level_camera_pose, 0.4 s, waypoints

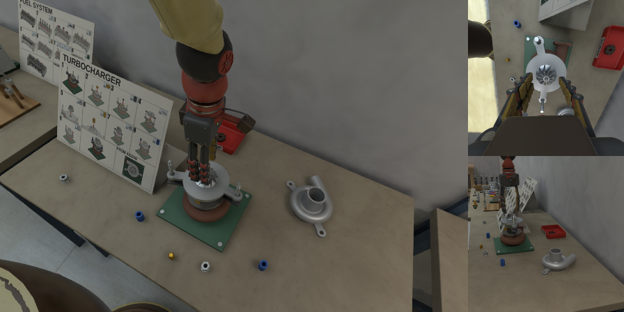R -26 458 339, 0 100 1, 30 -1 96, 60. Base. Camera 672, 7 78 63, 100 -9 0
R494615335500600501530499596060 B500500500

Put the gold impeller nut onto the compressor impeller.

R487609322500600500530500596028 B501499500
